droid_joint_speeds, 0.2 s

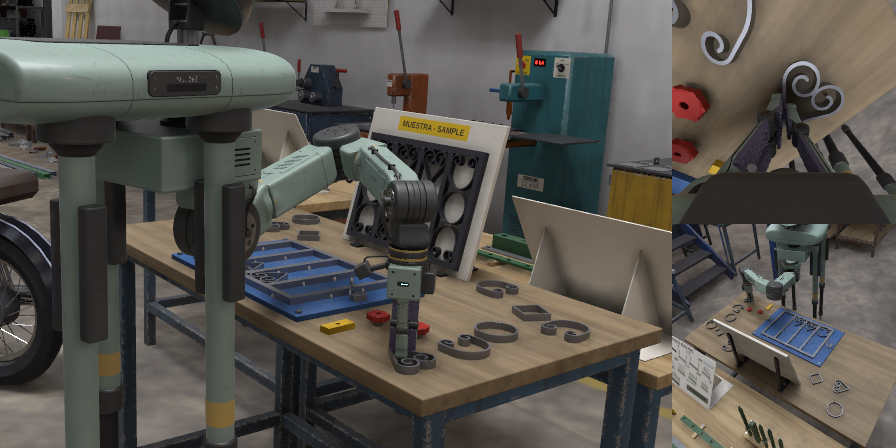R joints -9 105 82 137 -105 -84 -65, 379 -281 859, 0 0 -100, -89 -46 0, 3. Torso joints 618. Base. Camera -737 -1017 1359, 76 61 -22, 63 -78 4

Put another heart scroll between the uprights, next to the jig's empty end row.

[-0.03, 0.08, -0.19, -0.05, -0.19, -0.08, 0.05, 1.00, 0.003, 0.000, 0.000, 0.00]
